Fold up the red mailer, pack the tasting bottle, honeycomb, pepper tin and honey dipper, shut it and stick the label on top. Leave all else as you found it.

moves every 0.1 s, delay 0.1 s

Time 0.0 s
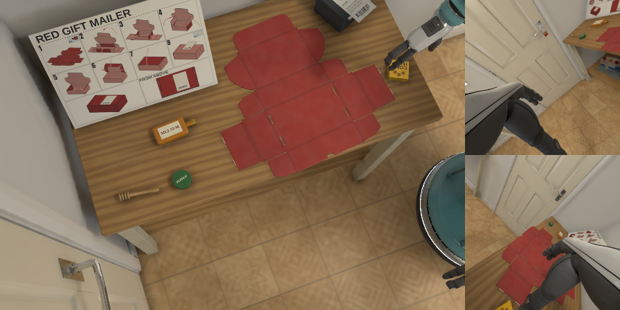C573 R612787402500600500409500459096t515488623i521606624m504606625e691746456 L629781272500600500591500541096t515512623i521394624m504394625e711765253

hold
B501501498
B504503493
B508507487
B512510480
B516513472
B519516466
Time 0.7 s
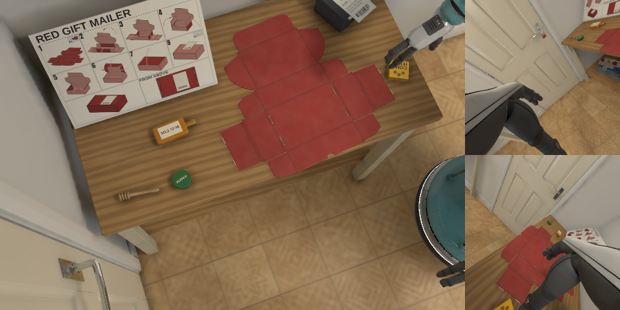C573 R613787403500600500408500462096t515488623i521606624m504606625e694746454 L625781272500600500592500538096t515512623i521394624m504394625e706765251

B523519460
B527522454
B530524448
B533526443
B536529438
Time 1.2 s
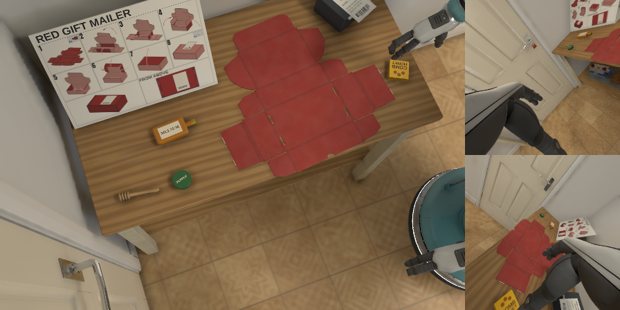C573 R616787407500600500403500477096t515488623i521606624m504606625e705746445 L608781277500600500597500523096t515512623i521394624m504394625e684765243

B539531433
B542532429
B544533426
B545535423
B547536421
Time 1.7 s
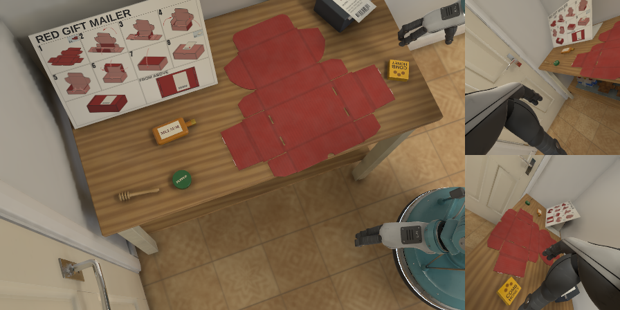C573 R623787413500600500400500503096t515488623i521606624m504606625e718746427 L582781289500600500600500497096t515512623i521394624m504394625e646765237

B548536418
B549537417
B550538416
B550538416
B550537416
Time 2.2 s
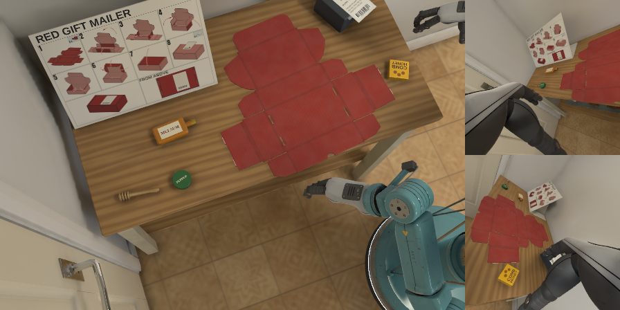C573 R634787418500600500407500536096t515488623i521606624m504606625e729746397 L553781315500600500593500464096t515512623i521394624m504394625e592765246

B550537417
B549537418
B547536420
B545535422
B544533426
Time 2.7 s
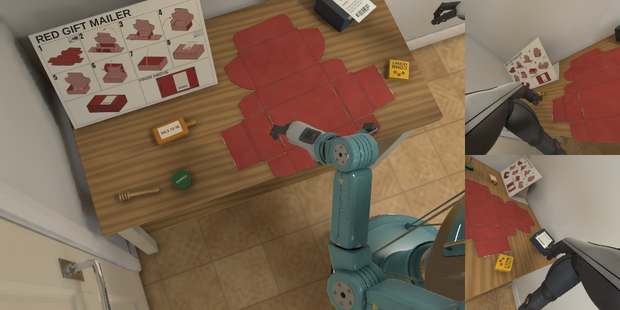C573 R644787419500600500421500561096t515488623i521606624m504606625e729746375 L537781343500600500579500439096t515512623i521394624m504394625e559765263

B542532429
B539530433
B536529438
B533527443
B530524448
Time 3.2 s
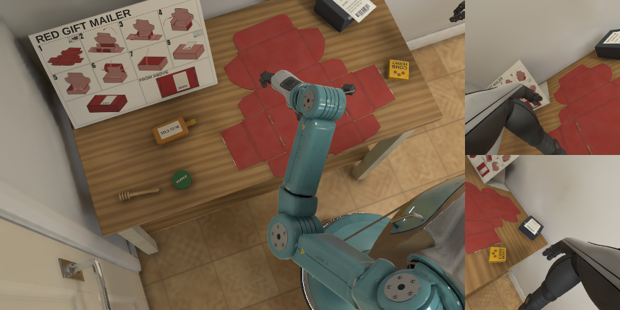C573 R653787418500600500439500579096t515488623i521606624m504606625e724746353 L530781372500600500561500421096t515512623i521394624m504394625e530765289

B527521453
B524519459
B520517466
B516514472
B512510479
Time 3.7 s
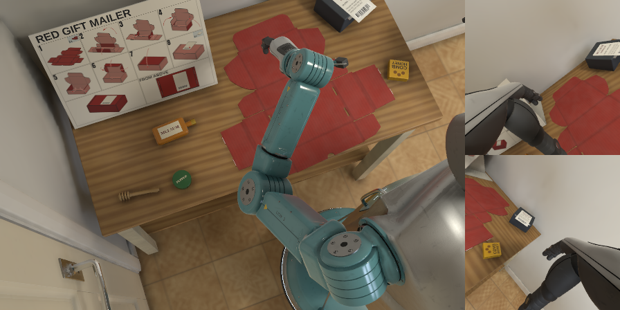C573 R659788416500600500454500589096t515488623i521606624m504606625e717746340 L530781392500600500546500411096t515512623i521394624m504394625e516765310

B508506485
B504503492
hold
hold
hold
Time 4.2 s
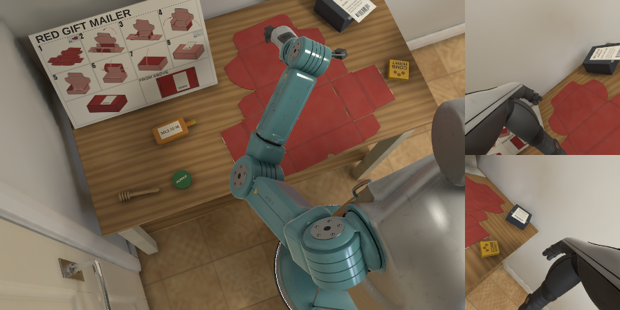C573 R660787415500600500458500591096t515488623i521606624m504606625e715746336 L531781397500600500542500409096t515512623i521394624m504394625e513765316

hold
hold
Lm500501500
Li498500500m500515500
Li496500500m500547485
Li495500500m501556465
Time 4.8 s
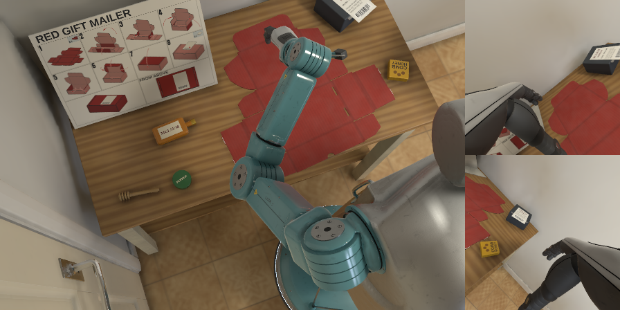C573 R660787415500600500458500591096t515488623i521606624m504606625e715746337 L531781397500600500542500409096t515512623i521394624m504397625e513765316

Li496500500m502544453
Lm502520462
hold
hold
hold
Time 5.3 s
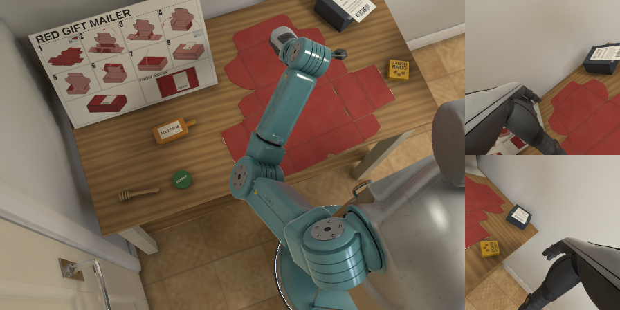C573 R660787415500600500458500591096t515488623i521606624m504606625e715746337 L531781397500600500542500409072t515512623i516395624m506456576e513765316

Rm500499500
Ri498500500m500485500
Ri496500500m500453485
Ri495500500m501444465
Ri496500500m502456453
Rm502480462
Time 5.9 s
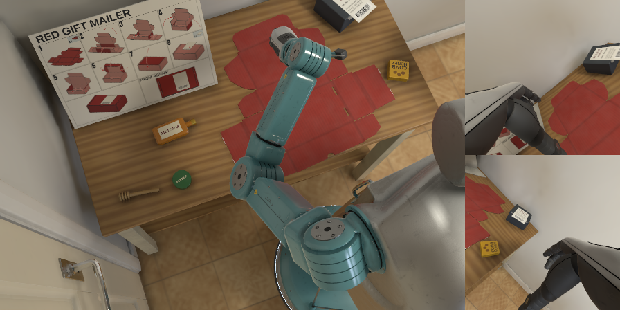C573 R660787415500600500458500591082t515488623i518606624m504564613e715746337 L531781397500600500542500409072t515512623i516395624m506456575e513765316

hold
hold
hold
R479504494499500502500 L500505490500508500500t500495501i500510501e487502489
R457508487499500503500 L500510481501516500500t500489501i500516500e478505477
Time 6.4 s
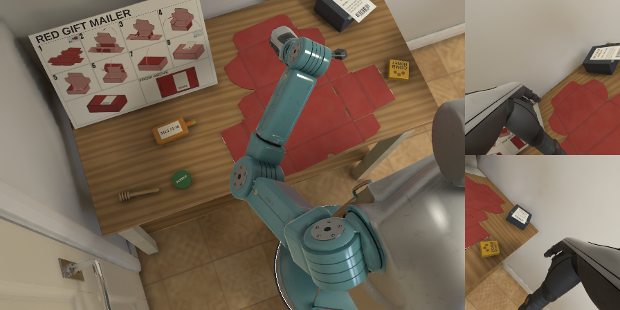C573 R660788415500600500458500591072t515488623i516605624m506544575e715747337 L531781397500600500541500409072t515512623i516395624m506456575e511765315

R445509484498500503500 L498512476501520499500t500488501i500516497
R445508484498500504500 L499512476501520499500t500489499i500513489
R447509485498500504500 L500512476501519499500t500490494i500513483
R447510484498500504500e468534512 L500512476501519499500t500488487i501511486
R446509483498499504500 L499511476501520499500t500488484i500503493
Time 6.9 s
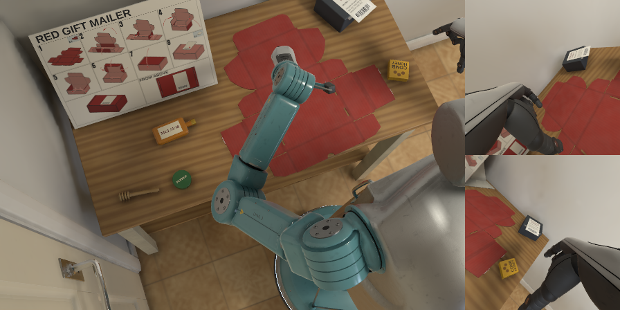C573 R635792408494600497458500591072t515488623i516605624m506544575e707754345 L531786386501600502511502401044t515496623i516419615m506456575e502768302

R445509483498499505500 L499512476501520500500t500490487i500503498
R446509484499500505500 L500512477501520499500t499498499i500504499
R447510485498500504500 L500512477501520499500t500495503i502510497m500500497
R447510485498500504500 L499512477501519499500t501498498i500501500m500500499
R446509484498500504500 L499512476501519499500t500496497i500502500
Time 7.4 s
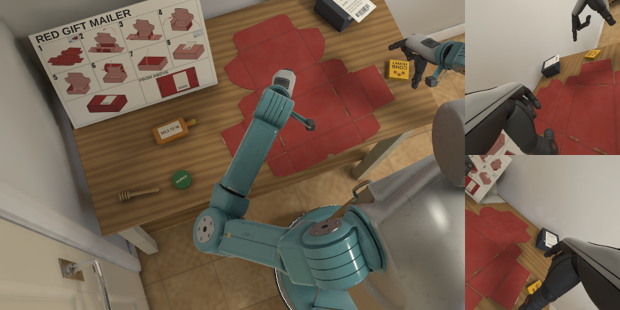C573 R607797399487599494458500591072t515488623i516605624m506544575e686771349 L531792374502600503476504403028t515484611i517428607m506456574e493767287

R447509484499500504500 L499512476501520499500t501491495i501505499m500500498
R447509484499499504500 L499512477501520500500t500501498i500497501m500500501
R447510484498499504500 L499512477500520500500t500501499
R450509485498500504500 L500512477500520499500
R468506490 L499512476501519499500t500501500
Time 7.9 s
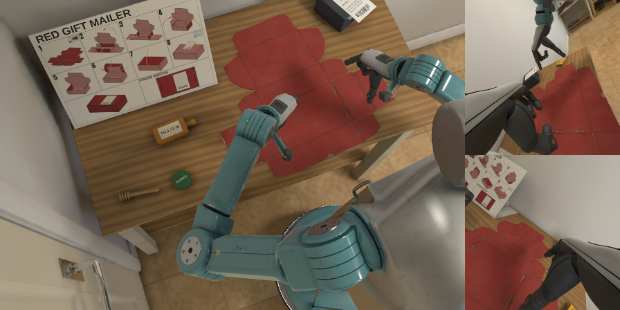C573 R576802390480597490457501590072t515488623i516605624m506544575e659781347 L530799361504600504441506420024t516480607i517427608m506457574e484761274

R488502496 L500512476501519499500
R499500500500500501500 L500512476501520500500
L500512477501520500500
L499513477501520499500
L499511478501519499500
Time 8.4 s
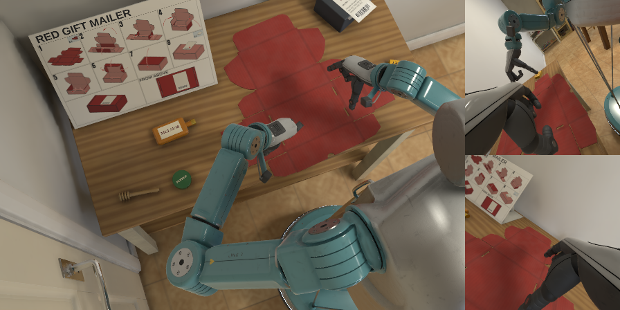C573 R571803388478597490457500590072t515488623i516605624m506544575e656782347 L530805349506600504419508442025t516480606i517425608m506457574e481757269

R501500500 L499507486500512500500
hold
hold
L500500501500500500500
L500500500
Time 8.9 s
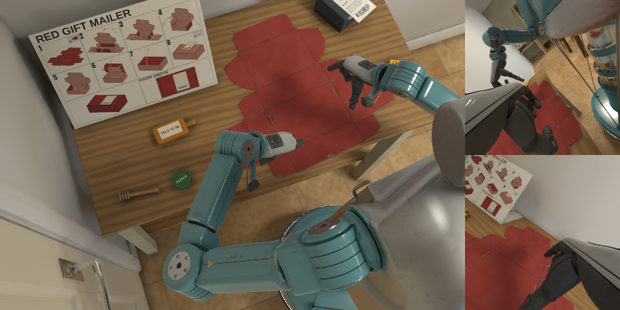C573 R571803388478597490457500590072t515488623i516605624m506544575e656782346 L530808343508600504410509457025t516480606i517425608m506457574e481756267

hold
R500502500 L500502500
R500509500e496511494 L500509500e500509500
R500518500e493522489 L500517500e499518500
R500525500e492528487 L500524500e499524501
R500528501500500500500e493527487 L500528501e500525501
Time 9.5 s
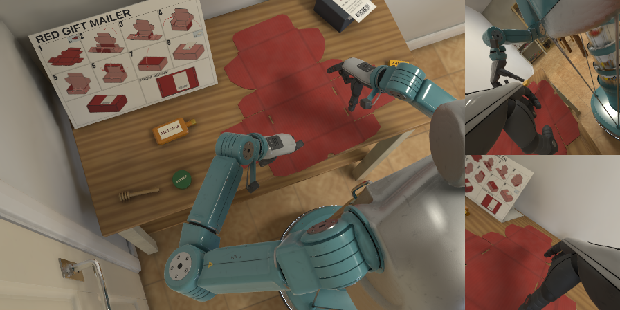C573 R571807388478597489457500590072t515488623i516605624m506544575e655786344 L530812343508600503410509457025t516480606i517425608m506457574e481759267

R500525500e494526490 L500526500e499523501
R500522499e494525493 L500522500e498522501
R500521500e494525493 L500521500e497521501
R500522500e493525493 L500522500e497521501
R500519500e492525493 L500519500e496520501
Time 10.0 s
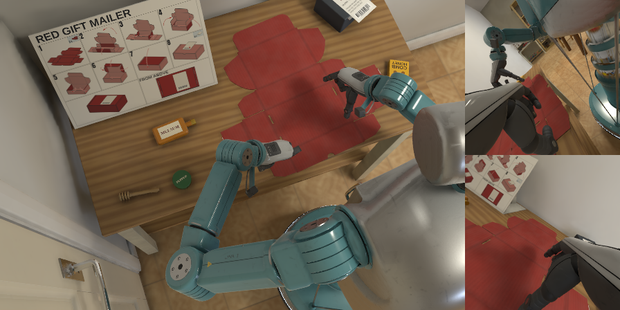C573 R571820388478597489457500590072t515488623i516605624m506544575e652800339 L530825343508600504410509457025t516480606i517425608m506457574e480771268

R500512500e491522493 L500512500e495516501
R500504500e492512494
Re496503496 L500500500
hold
hold
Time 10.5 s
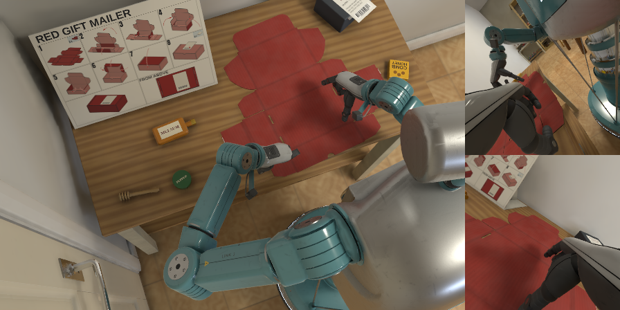C573 R571825388478597489457500590072t515488623i516605624m506544575e649808336 L530830344508600504410509457025t516480606i517425608m506457574e478777268

hold
hold
R500502500 L500502500
R500504500 L500504500
R500506500e505500502 L500506500
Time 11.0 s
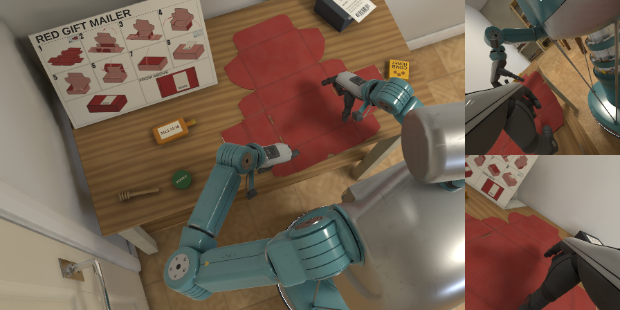C573 R571825388478597489457500590072t515488623i516605624m506544575e649808336 L530830343508600504410509457025t516480606i517425608m506457574e478778268

R500506500e506500503 L500506500
R500506501e505499503 L501506500
R499506500e504499502 L500506500
R500506500e504500502 L500506500
R500506500501500500500e504500502 L500506500
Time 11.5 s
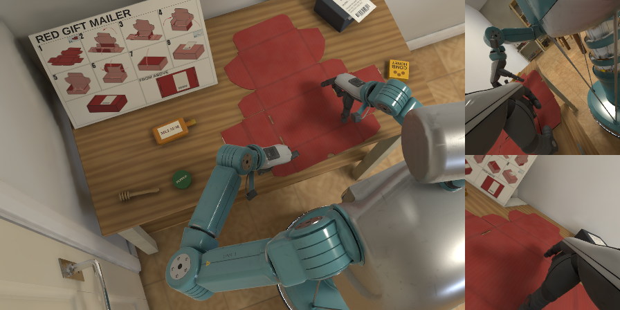C573 R571828388478597489457500590072t515488623i516605624m506544575e651808337 L530833344508600504410509457025t516480606i517425608m506457574e479779268

R500506501e504500502 L500505500
R500505500e503499502 L500505500
L500505500
L500505501
L500506500
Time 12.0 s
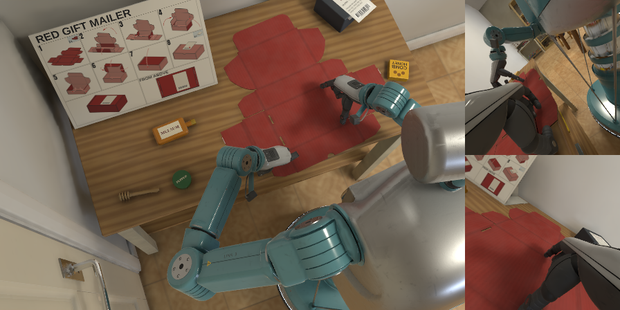C573 R571831388478597490457500590072t515488623i516605624m506544575e653808338 L530836344508600504410509457025t516480606i517425608m506457574e480780268

L500506500
L500505500
L500500500
hold
hold
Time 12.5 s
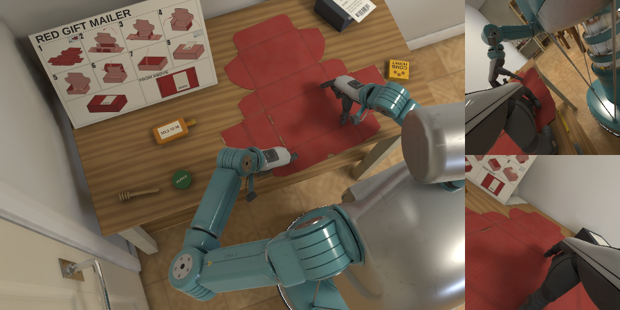C573 R571831388478597490457500590072t515488623i516605624m506544575e653808338 L530837343508600504410508457025t516480606i517425608m506457574e480780268

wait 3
R500501500
R500507500e506499505
R500514500e510498509 L500501501501501500500
R500517500e509498506 L501501502t500501500
R500517500 L503501502
R501516499 L504501502
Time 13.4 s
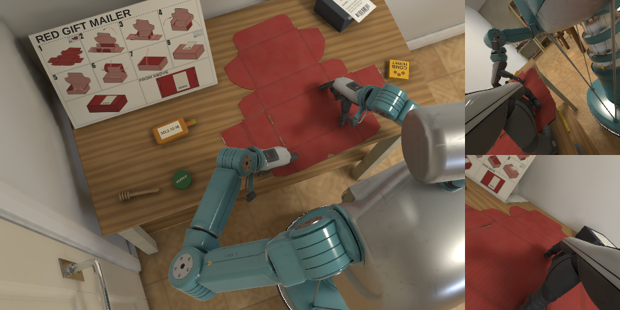C573 R570834389478597491457499590073t515486622i516605624m506544575e655807340 L531837344508600504410509458025t516481606i517425608m506457574e481780268

R501516498t500503501 L505501503
Rt499504501i499501499 L505501503
Rt499505502 L505500503500500498500t501499500
Rt499506502i499502499 L504494502502500493500
Rt500507502 L503487501505500487500
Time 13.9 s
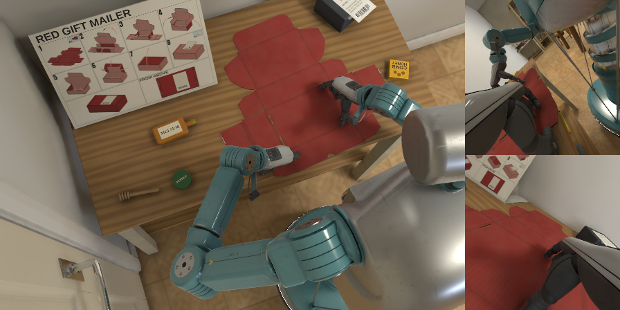C573 R570834389477597490457499590075t515484622i515605624m506544575e655807341 L532837345508600504410509458027t517483607i517425608m506457574e481781270

Rt500508503i500502500 L504482502507500484500t500497499
Ri500502499 L506480504507500484500t500496498
Rt501509503 L512478506507500485500
Rt501509503 L517477509507500486500t500494498
L525482513t499494498
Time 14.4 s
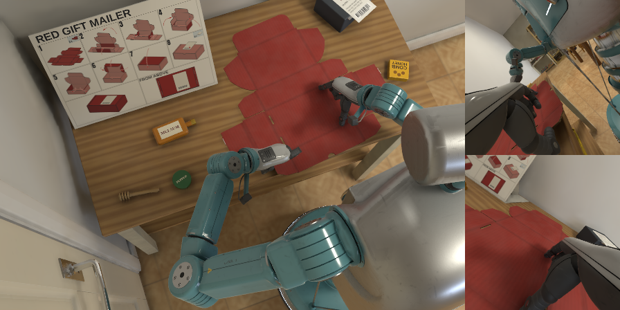C573 R570834389478597490457499590074t514485622i515604624m506544575e655807341 L534828345530594515415534460028t518484607i517425608m506457574e481780265

Rt503510503i501503498 L533491516
L540504519497500503500t498497499
Rt503510503 L541516520495500509500t499502501
Rt502511503 L537521519496500510500t499503501
Rt502512504i499504498 L528523514497500508500t499503502
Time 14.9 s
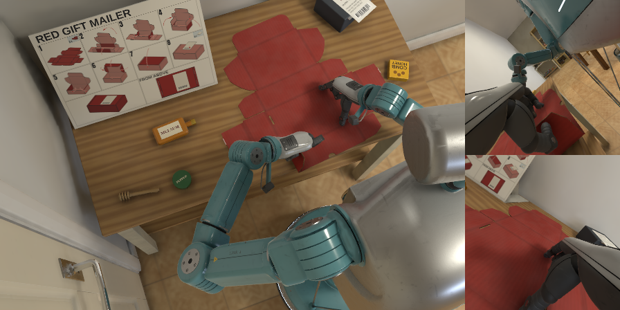C573 R570834389478597490457500590074t515485622i516604624m506544575e655807341 L550825353531594514415534460021t517477604i517425608m506457574e485786274

L518522509498500504500
Rt502513504 L508515506t499502501
L499498503499500501500t499502501
Rt502513504 L491480501499500502500
Ri499504498 L484467502499500503500t500501501
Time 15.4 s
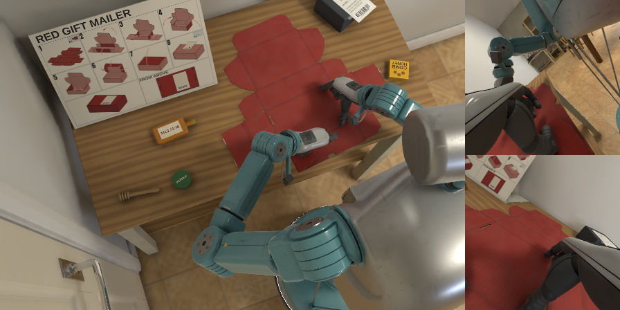C573 R570834389478597490457500590073t515486622i516605624m506544575e655807341 L558833357523597511412526459024t516480606i517425608m506457574e491792282

Rt502513504 L478463504498500504500t501501500
L471471508498500504500t501500500
Rt503514504 L463482512498500504500
L458493517498500504500
L456500521497500504500
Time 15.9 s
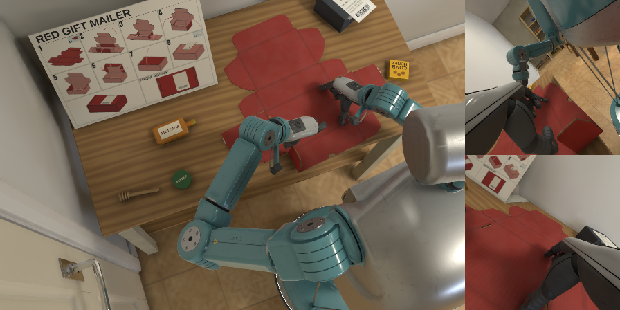C573 R570834389478597490456500590073t515487623i515605624m506544575e656807341 L546818359517598509411519459025t516481607i517425608m506457574e483784285

L458506526498500503500
Rt503514504 L461510531498500503500
L463514534499500503500
L465515535499500503500
Rt503515504 L467519533499500503500
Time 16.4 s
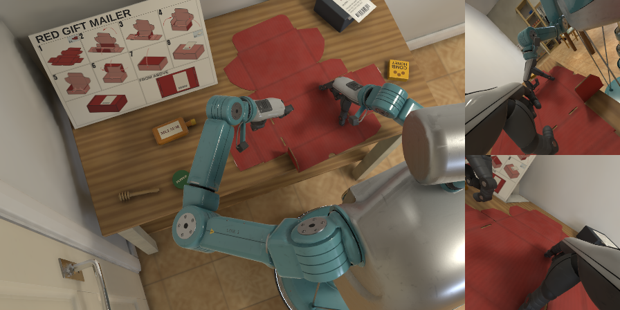C573 R570834389478597489456500590073t515487623i515606624m506544575e655807341 L525820372511599505410512458025t516481607i517425608m506457574e482780294

L470523530
L476526524
L483525518
L490517510
hold
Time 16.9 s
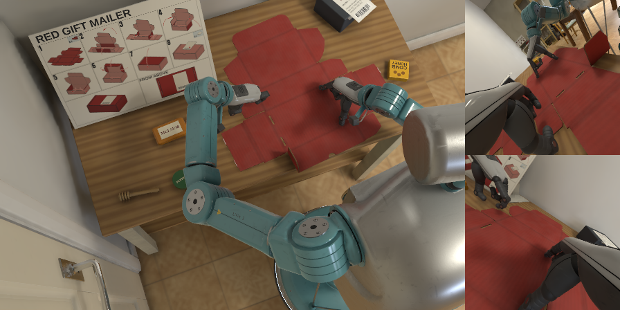C573 R570834389478597489456500590072t515487623i515606624m506544575e656807341 L511831386509599504410510458025t516481607i517425608m506457574e487779307

hold
Ri500503499
Rt503515503
hold
Ri499501499
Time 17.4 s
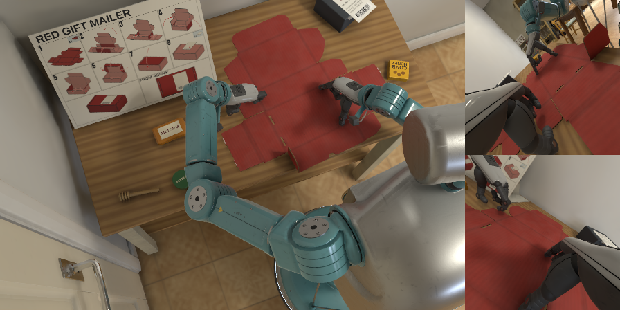C573 R571834388478597489456500590073t515488623i516607623m506544575e656807341 L510833386508600505410510458025t516481607i517425608m506457574e488779308

L498502503
Ri499500500
Rt502515504 L499502502
Ri499499501
hold
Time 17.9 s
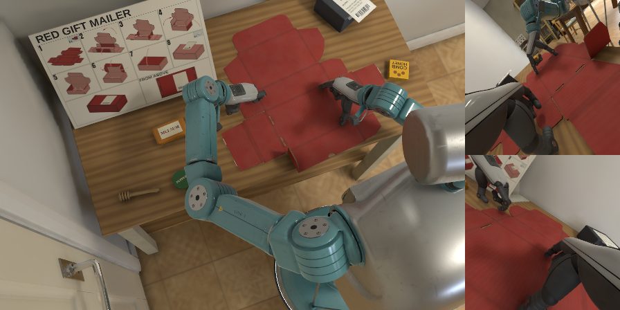C573 R571834388478597489456500590073t515487623i515607623m506544575e655807341 L510833387508600505410510458025t516481607i517425608m506457574e488779308

Rt502515504
L500506501
Ri499499501 L501514500499499500500
L502515500
Ri499498501 L503509501500499500500
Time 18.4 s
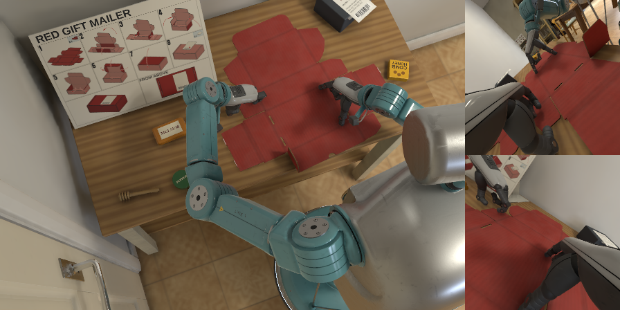C573 R570834388478597489456500590073t515488623i515607623m506544575e656807341 L510836386508600504410509458025t516481607i517425608m506457574e489780308

L504504502
L504502503
L504502503
L504502504
Ri500497501 L504499503501500496500t500499500
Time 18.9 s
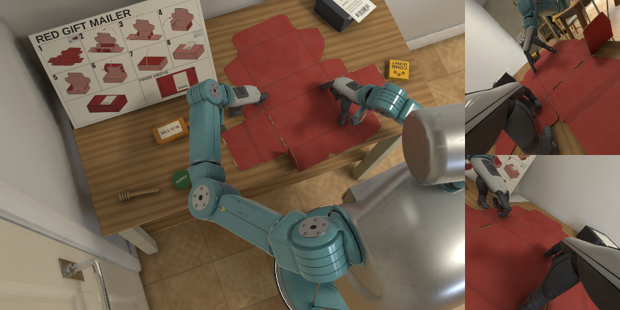C573 R570834388478597489456500590073t515488623i515607623m506544575e655807341 L512837387508600504410509457026t517482607i517425608m506457574e490781308

L503492502504500490500t500498499
L503485502507500486500
Rt502514503 L505481503508500485500
Ri500497501 L510480505507501485500t501496498
L515479508507501485500
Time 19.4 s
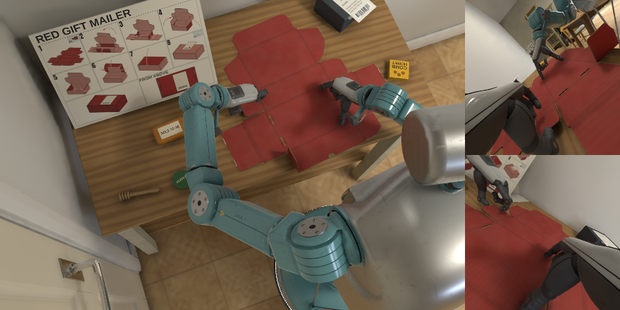C573 R570834389478597489456500590073t515487623i515606623m506544575e656807341 L513832387523597512413526458027t517483607i517425608m506457574e490782306

L522480511505501488500t501496498
Ri500496501 L530487513t501496499
Rt503515504 L537499517499500500500t501498499
Ri500496501 L542511519496500507500
Rt502515504i500495502 L540523518494500510500t501504502e516500521
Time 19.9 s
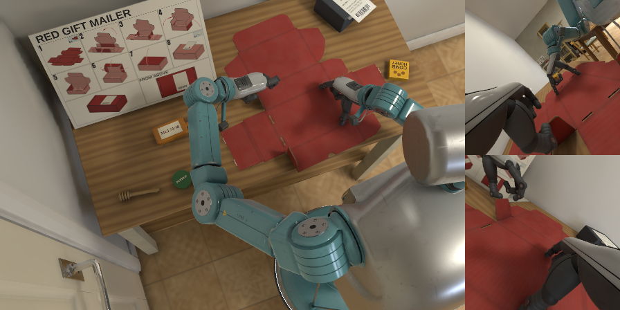C573 R571834389478597489457500590073t515487623i515607623m506544575e655807341 L524821393536591519418541460019t517475604i517425608m506457574e492783308

L533523518495500509500t501503502
Ri500495501 L522524512497500506500
Rt501516504i500494501 L513521507t500502501
L504507502500500501500t499502501
Ri500492502 L497486496499500502500t498501500
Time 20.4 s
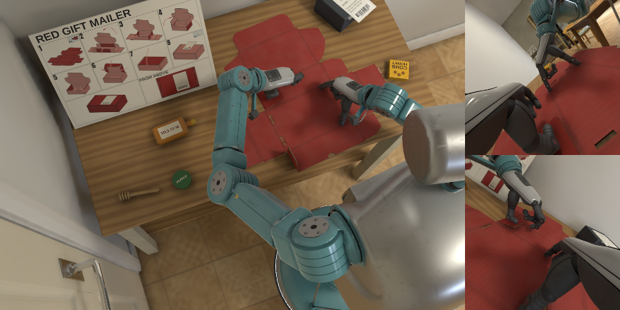C573 R571834389478597490457500590073t516487623i515606623m506544575e656807341 L538833400524596512413527458024t518480606i517425608m506457574e501784317

Ri500490503 L490469490498500503500t498501500
Rt501517504i500488503 L484462484498500504500
Ri500486504 L478468476498500505500
Rt501518504i500484504 L471481467497500505500t500499500
L467495460496500504500
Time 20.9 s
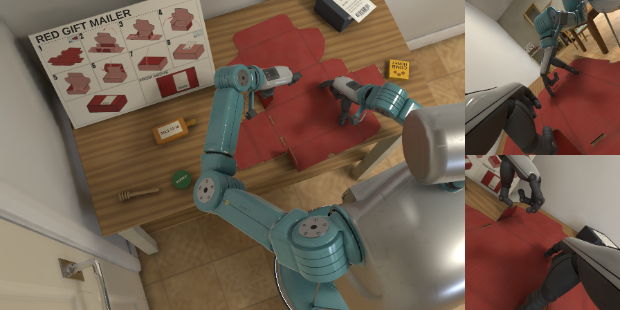C573 R570834389478597490457500590074t516486622i515606623m506544575e655807341 L532820393517598510412520458026t516482606i517425608m506457574e491780311

L464504458497500504500
Rt501520505 L464510457498500503500
L464513457498501503500
Rt501521505 L466516458498501502500e483490459
L468521460498500502500
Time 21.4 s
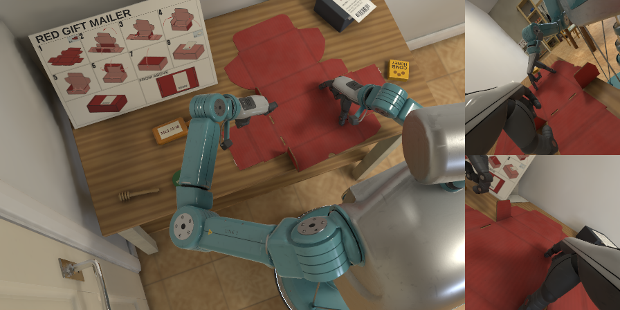C573 R570834389477597490457499590074t516486622i515605623m506544575e656807341 L513822368510599506410511457025t516481606i517425608m506457574e478776286

L475526466
Rt500521505 L484528475
L492523486
L496513495
Rt500522505 L499504500
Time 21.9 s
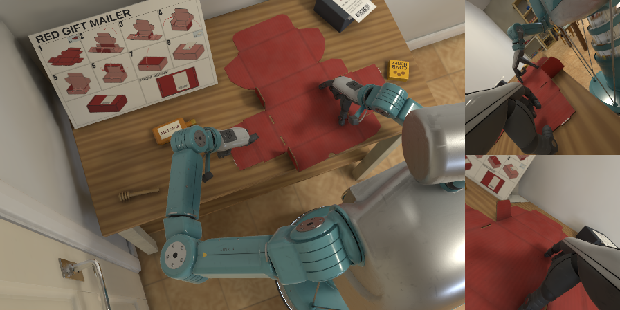C573 R570834389477597490457499590073t516486622i515605623m506544575e655807341 L504833354509600504410510457025t516481606i517425608m506457574e476776276

hold
hold
hold
hold
L499509502500501500500
L500516504
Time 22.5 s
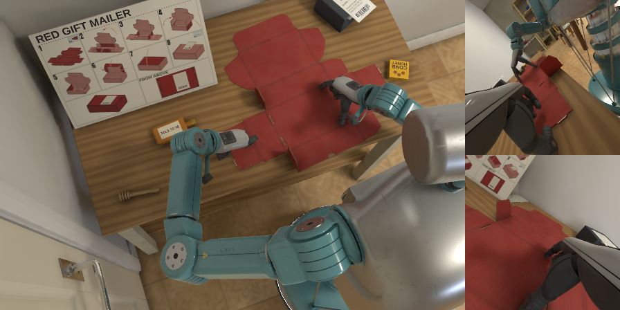C573 R570834389477597490457499590073t516486622i515605623m506544575e655807341 L504833354508600504410509457025t516481606i517425608m506457574e476776276

L502514504
Rt499523505 L503506503
L504502503t501500500
L504502503
L505502503
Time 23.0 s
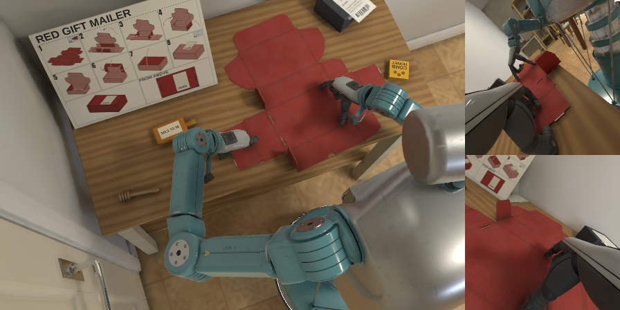C573 R570834389477597490457499590073t515486622i515605623m506544575e655807341 L505838355508600504410509457025t516481606i517425608m506457574e478778277

L505501503
L505498502500500498500
Ri501484504 L505495502501500497500
L504492502502500496500
L505489502502501496500t500497499
